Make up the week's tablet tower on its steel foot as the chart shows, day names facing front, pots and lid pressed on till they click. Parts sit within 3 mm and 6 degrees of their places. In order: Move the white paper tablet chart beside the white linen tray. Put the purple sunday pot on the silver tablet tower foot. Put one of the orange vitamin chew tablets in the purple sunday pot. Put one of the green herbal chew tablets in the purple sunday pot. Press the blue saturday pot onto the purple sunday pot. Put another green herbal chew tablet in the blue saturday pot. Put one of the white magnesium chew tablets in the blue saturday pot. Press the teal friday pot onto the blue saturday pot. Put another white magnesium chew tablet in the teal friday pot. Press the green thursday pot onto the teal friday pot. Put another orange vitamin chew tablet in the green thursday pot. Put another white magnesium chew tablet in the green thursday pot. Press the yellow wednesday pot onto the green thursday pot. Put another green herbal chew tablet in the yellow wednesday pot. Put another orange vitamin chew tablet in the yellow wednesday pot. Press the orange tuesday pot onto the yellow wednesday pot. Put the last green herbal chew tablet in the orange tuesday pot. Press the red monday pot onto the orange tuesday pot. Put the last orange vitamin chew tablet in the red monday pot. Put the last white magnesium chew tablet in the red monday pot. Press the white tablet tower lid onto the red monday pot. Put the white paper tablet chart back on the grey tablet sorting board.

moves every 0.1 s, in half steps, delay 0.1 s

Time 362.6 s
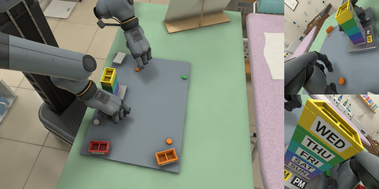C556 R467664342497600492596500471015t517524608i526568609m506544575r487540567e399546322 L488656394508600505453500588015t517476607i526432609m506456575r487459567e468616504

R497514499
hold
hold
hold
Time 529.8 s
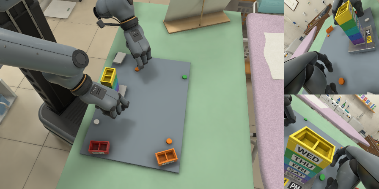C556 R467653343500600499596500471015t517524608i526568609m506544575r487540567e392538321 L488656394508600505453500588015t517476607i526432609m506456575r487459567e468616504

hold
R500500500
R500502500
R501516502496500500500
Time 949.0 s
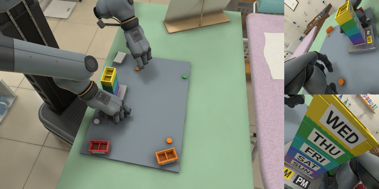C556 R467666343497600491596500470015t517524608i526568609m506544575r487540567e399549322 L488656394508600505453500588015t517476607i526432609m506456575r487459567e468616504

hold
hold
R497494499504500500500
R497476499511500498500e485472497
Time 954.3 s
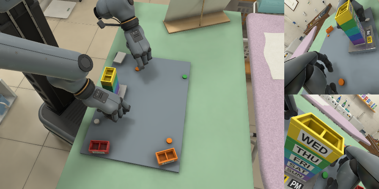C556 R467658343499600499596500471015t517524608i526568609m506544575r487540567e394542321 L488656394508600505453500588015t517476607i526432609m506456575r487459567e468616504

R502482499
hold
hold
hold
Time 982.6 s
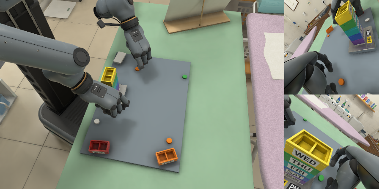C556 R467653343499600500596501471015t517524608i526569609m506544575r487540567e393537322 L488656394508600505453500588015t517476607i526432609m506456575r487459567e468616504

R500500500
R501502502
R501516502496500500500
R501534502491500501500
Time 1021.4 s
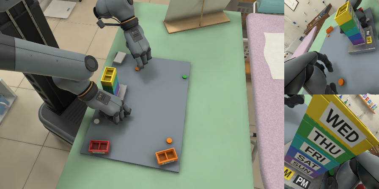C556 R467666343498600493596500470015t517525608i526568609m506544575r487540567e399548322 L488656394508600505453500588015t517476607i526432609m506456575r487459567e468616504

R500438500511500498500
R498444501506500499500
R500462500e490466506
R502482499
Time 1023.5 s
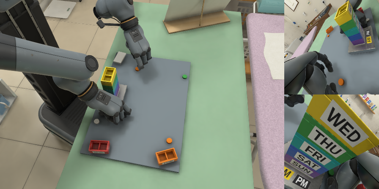C556 R467667343498600491596499470014t517525607i526568608m506544575r487540567e400548322 L488656394508600505453500588015t517476607i526432609m506456575r487459567e468616504

R499474498511500498500
R499450498511500496500
R497438499510500497500
R500446500506500499500e481452504
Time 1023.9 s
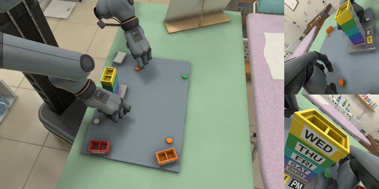C556 R467659343499600498596500470015t517524608i526569609m506544575r487540567e396544321 L489656394508600505453500588015t517476607i526432609m506456575r487459567e468616504

R501464502e495464508
R503482501e499482505
hold
R499500498
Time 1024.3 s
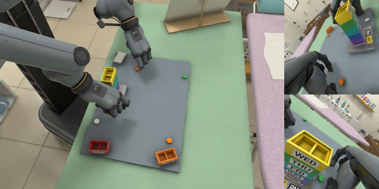C556 R467653343499600500596500470015t517524608i526569609m506544575r487540567e394537322 L488656394508600505453500588015t517476607i526432609m506456575r487459567e468616504

hold
hold
hold
R501516502497500502500
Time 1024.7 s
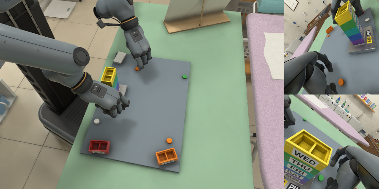C556 R467653343499600500595500470015t517524608i526569609m506544575r487540567e394537322 L488656394508600505453500588015t517476607i526432609m506456575r487459567e468616504

R499536503492500502500
R498550501489500502500
R500554500489500502500
R501544502
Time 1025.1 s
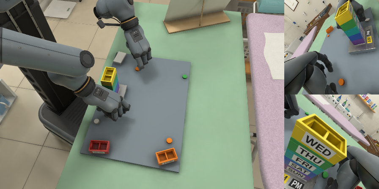C556 R467661343498600494595500470015t517524608i526569609m506544575r487540567e397542322 L488656394508600505453500588015t517476607i526432609m506456575r487459567e468616504

R499528503496500500500
R498518501
R498514501
hold
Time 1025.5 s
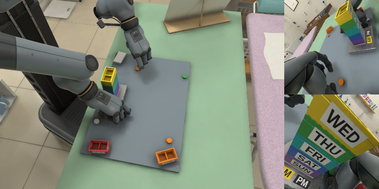C556 R467666343498600491595500470015t517525608i526568609m506544575r487540567e400548322 L488656394508600505453500588015t517476607i526432609m506456575r487459567e468616504

hold
Ri500500501
hold
R498506501501500502500
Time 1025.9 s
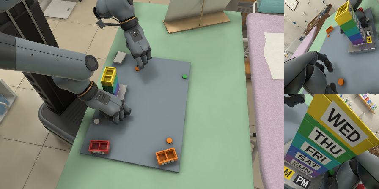C556 R467666343498600491596499470014t517525607i526568608m506544575r487540567e400548322 L488656394508600505453500588015t517476607i526432609m506456575r487459567e468616504

R497494499505500501500
R499476498511500498500
R501450497511500496500
R499438498510500497500
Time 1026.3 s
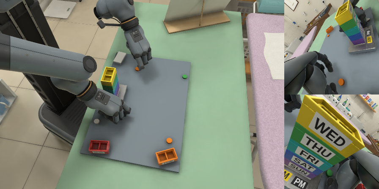C556 R467663343498600496595500470015t517524608i526568609m506544575r487540567e398546322 L489656394508600505453500588015t517476607i526432609m506456575r487459567e468616504

R498446501506500499500
R501462502e492464507
R500482500
hold
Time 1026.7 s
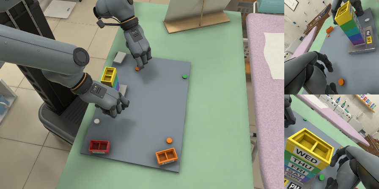C556 R467653343500600500595500470015t517524608i526568609m506544575r487540567e394537322 L488656394508600505453500588015t517476607i526432609m506456575r487459567e468616504

hold
hold
R501516502497500502500
R503534501492500502500
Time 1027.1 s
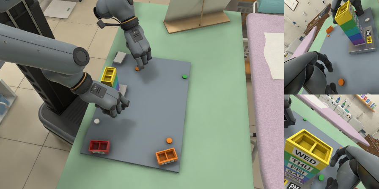C556 R467653343499600499595501470015t517524608i526568609m506544575r487540567e394536322 L488656394508600505453500588015t517476607i526432609m506456575r487459567e468616504

R503548501489500502500
R501554502489500502500
R499544503
R499528503496500500500
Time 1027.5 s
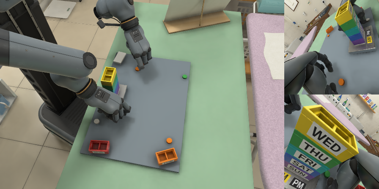C556 R467664343497600493596501470015t517524608i526568609m506544575r487540567e399544322 L488656394508600505453500588015t517476607i526432609m506456575r487459567e468616504

R499518498
R500514500
R500510500
hold
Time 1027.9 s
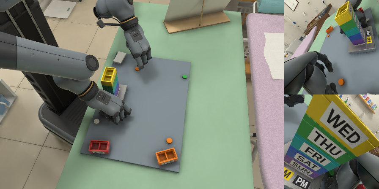C556 R467666343498600491595500470014t517524607i526567608m506544575r487540567e401548323 L488656395508600505453500588015t517476607i526432609m506456575r487459567e468616504

hold
R499492498505500501500
R499474498511500498500
R501452497511500496500
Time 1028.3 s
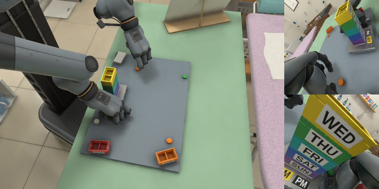C556 R467665343498600494595500470015t517524608i526568609m506544575r487540567e400547322 L488656394508600505453500588015t517476607i526432609m506456575r487459567e468616504

R497438499511500498500
R498444501506500499500
R501462502
R500484500
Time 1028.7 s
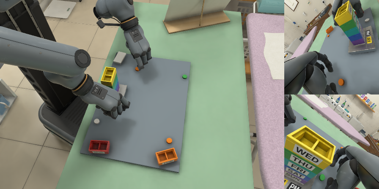C556 R467654343500600500595500470015t517524608i526568609m506544575r487540567e394539322 L488656394508600505453500588015t517476607i526432609m506456575r487459567e468616504

hold
hold
hold
R500516500497500502500
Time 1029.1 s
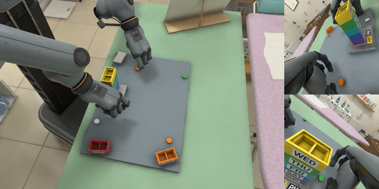C556 R467653343499600500595501470015t517524608i526568609m506544575r487540567e393537322 L488656394508600505453500588015t517476607i526432609m506456575r487459567e468616504

R501534502492500502500
R501548502492500502500
R500554500492500502500
R498544501491500501500
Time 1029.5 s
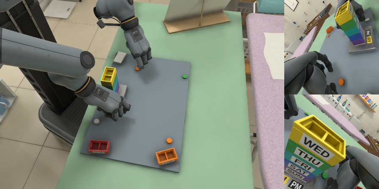C556 R467661343497600495595501470015t517524608i526568609m506544575r487540567e397542322 L488656394508600505453500588015t517476607i526432609m506456575r487459567e468616504

R498528501
R500518500497500499500
R501514502
hold
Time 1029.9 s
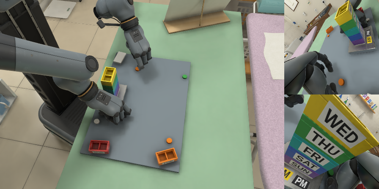C556 R467666343498600491595500470015t517524608i526567609m506544575r487540567e400548322 L488656394508600505453500588015t517476607i526432609m506456575r487459567e468616504

R498508501
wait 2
R497492499505500501500
R497476499511500498500i500502501
R501452497511500496500i500501500
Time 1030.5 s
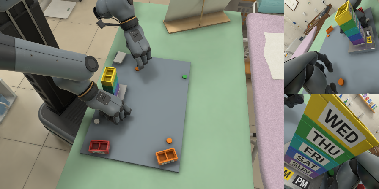C556 R467666343497600493595500470015t517524608i526568609m506544575r487540567e400547322 L488656394508600505453500588015t517476607i526432609m506456575r487459567e468616504

R500438500510500497500
R498444501506500499500i500499500
R498462501
R502482499
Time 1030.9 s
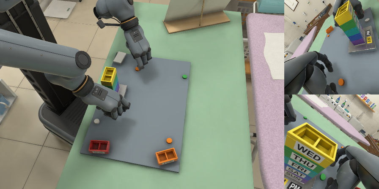C556 R467655343500600500595500470015t517524608i526569609m506544575r487540567e393539321 L488656394508600505453500588015t517476607i526432609m506456575r487459567e468616504

R502496499
hold
hold
R498516501497500502500
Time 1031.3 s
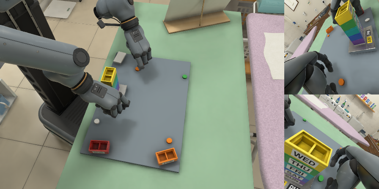C556 R467653343499600500595500470015t517524608i526568609m506544575r487540567e393537321 L488656394508600505453500588015t517476607i526432609m506456575r487459567e468616504

R499536503492500502500
R499550503489500502500
R501554502489500502500
R500544500492500502500
